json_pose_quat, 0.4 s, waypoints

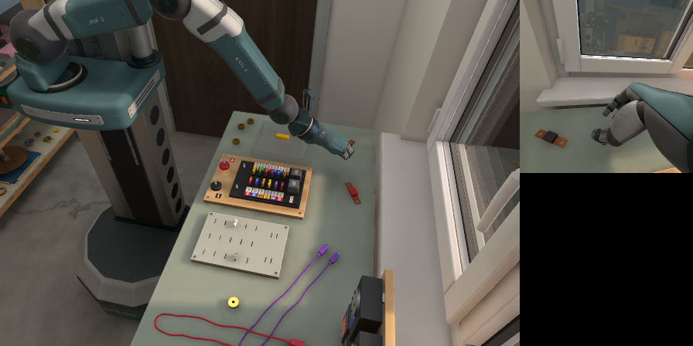R -67 710 793, -49 27 -83, 49 87 -1, 18, tips 15 23 125, 15 70 125, 6 43 74. Base. Camera 737 659 1533, -66 -15 -73, -22 98 -1
{"arm": {"position": [-0.067, 0.710, 0.793], "rotation": [0.285, -0.241, -0.925, -0.071], "gripper": 0.018, "thumb": [0.015, 0.023, 0.125], "index": [0.015, 0.070, 0.125], "middle": [0.006, 0.043, 0.074]}, "base": [0.000, 0.000, 0.000]}

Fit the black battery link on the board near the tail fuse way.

{"arm": {"position": [-0.070, 0.710, 0.793], "rotation": [0.282, -0.241, -0.926, -0.071], "index": [0.015, 0.070, 0.126]}, "base": [-0.063, 0.000, 0.000]}
